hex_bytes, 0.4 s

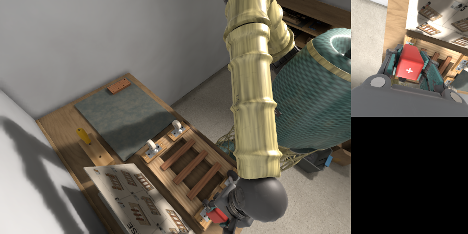R 178 552 50, -3 100 -3, -71 0 71, 42. Base. Camera 1652, 6 81 58, 100 -8 0

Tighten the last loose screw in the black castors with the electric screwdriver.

8037FF80D800800800FCD800800800
